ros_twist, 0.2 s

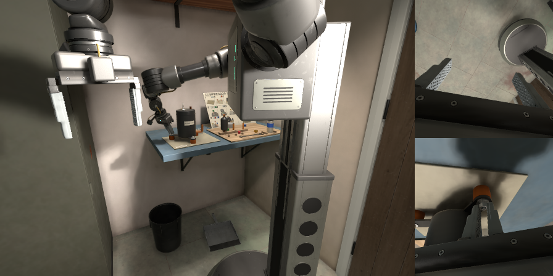R 455 -517 57, -29 -35 -89, 77 -64 0, 13. L 401 300 283, 0 -1 -100, -73 -69 0, 110. Base. Camera 206 650 356, 2 -96 -28, -100 -1 -3

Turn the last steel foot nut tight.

right_twist: {linear: {x: -0.003, y: -0.002, z: 0.001}, angular: {x: 0.00, y: 0.00, z: -1.02}}
right_gripper: {position: 0.000}
left_twist: {linear: {x: 0.000, y: 0.000, z: 0.000}, angular: {x: 0.00, y: 0.00, z: 0.00}}
left_gripper: {position: 0.110}
cmd_vel: {linear: {x: 0.000, y: 0.000}, angular: {z: 0.00}}
